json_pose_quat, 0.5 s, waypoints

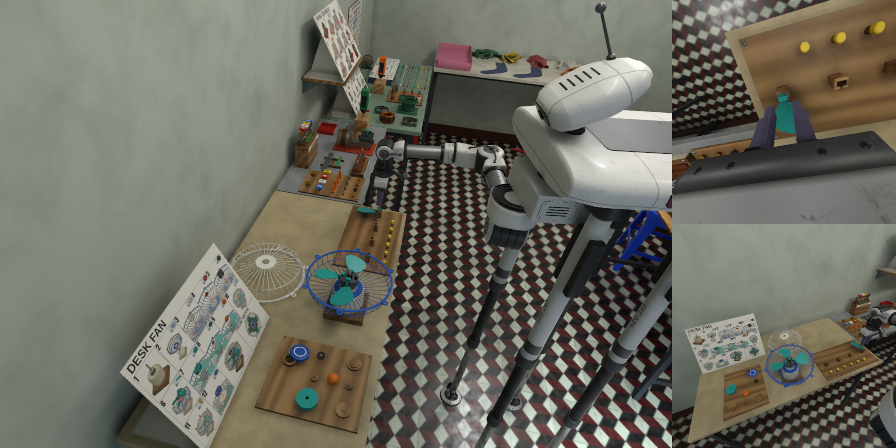R 541 -460 80, -2 0 -100, 21 98 0, 24. Base. Camera 732 970 1044, -1 -79 -61, -100 -2 5
{"arm": {"position": [0.541, -0.460, 0.080], "rotation": [0.012, -0.103, -0.995, 0.000], "gripper": 0.024}, "base": [0.000, 0.000, 0.000]}

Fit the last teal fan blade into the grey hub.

{"arm": {"position": [0.539, -0.461, 0.047], "rotation": [0.012, -0.099, -0.995, 0.000]}}
